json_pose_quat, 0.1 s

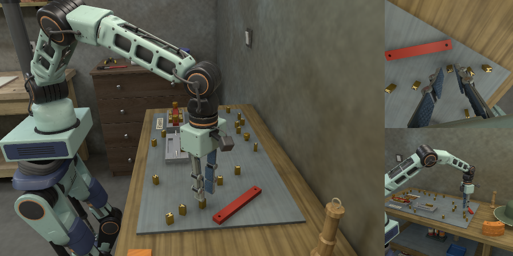R 514 -370 72, 0 0 -100, -72 -69 0, 28. Base. Camera 460 -930 517, 5 90 -44, 100 -7 -3
{"arm": {"position": [0.514, -0.370, 0.072], "rotation": [0.000, -0.920, 0.392, 0.000], "gripper": 0.028}, "base": [0.000, 0.000, 0.000]}

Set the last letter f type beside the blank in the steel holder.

{"arm": {"position": [0.514, -0.370, 0.070], "rotation": [-0.001, -0.921, 0.390, -0.001]}}
